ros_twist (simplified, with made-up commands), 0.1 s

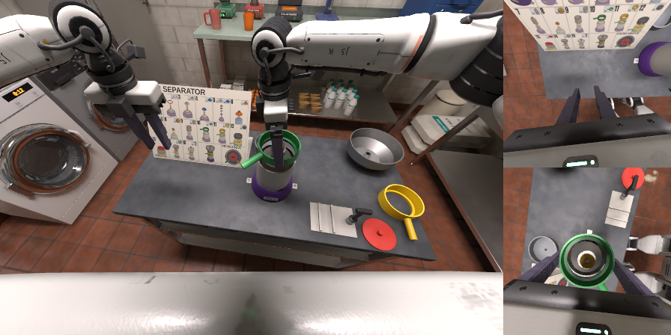R 483 -82 223, -2 -17 -98, -100 10 0, 122. L 468 256 249, 1 0 -100, -3 -100 0, 35. Base. Camera 143 0 589, 58 0 -81, 0 -100 0

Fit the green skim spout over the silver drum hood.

right_twist: {linear: {x: 0.000, y: -0.001, z: -0.086}, angular: {x: 0.00, y: 0.00, z: 0.00}}
right_gripper: {position: 0.115}
left_twist: {linear: {x: 0.000, y: 0.000, z: 0.000}, angular: {x: 0.00, y: 0.00, z: 0.00}}
left_gripper: {position: 0.035}
cmd_vel: {linear: {x: 0.000, y: 0.000}, angular: {z: 0.00}}
